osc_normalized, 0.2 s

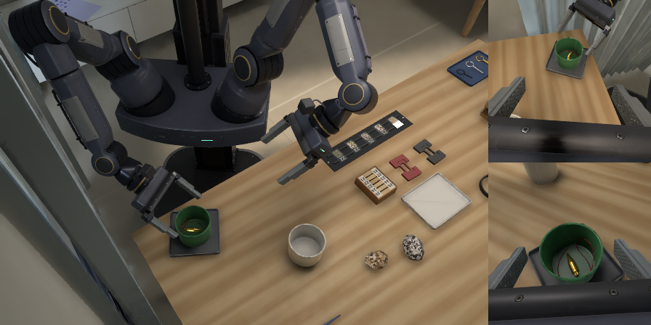R 470 58 90, 25 77 -58, 95 -31 0, 110. L 398 271 247, 29 -71 -64, -93 -37 0, 110. Camera 985 282 1018, -59 -8 -80, -11 99 -2

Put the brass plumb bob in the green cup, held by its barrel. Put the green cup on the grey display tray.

[-0.027, -0.084, 0.168, 0.000, 0.000, 0.000, -1.00, 0.000, 0.000, 0.000, 0.000, 0.000, 0.000, -1.00]
